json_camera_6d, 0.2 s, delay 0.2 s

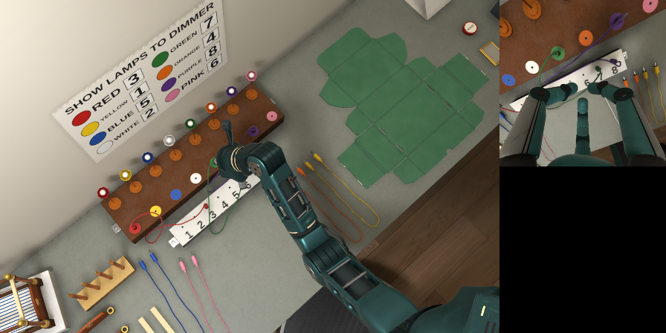R -29 7 1355, 2 16 99, 97 25 -6, 20, tips 0 -18 152, 15 9 152, -17 10 152. Base. Camera 2211, 0 -30 -96
{"arm": {"position": [-0.029, 0.007, 1.355], "rotation": [0.255, -0.955, 0.154, 0.967, 0.249, -0.057], "gripper": 0.020, "thumb": [0.000, -0.018, 0.152], "index": [0.015, 0.009, 0.152], "middle": [-0.017, 0.010, 0.152]}, "base": [0.000, 0.000, 0.000]}

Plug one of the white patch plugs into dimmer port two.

{"arm": {"position": [0.011, 0.036, 1.360], "rotation": [-0.233, -0.971, -0.056, 0.972, -0.231, -0.030], "gripper": 0.020, "thumb": [0.000, -0.018, 0.152], "index": [0.016, 0.008, 0.152], "middle": [-0.016, 0.009, 0.152]}, "base": [0.000, 0.000, 0.000]}
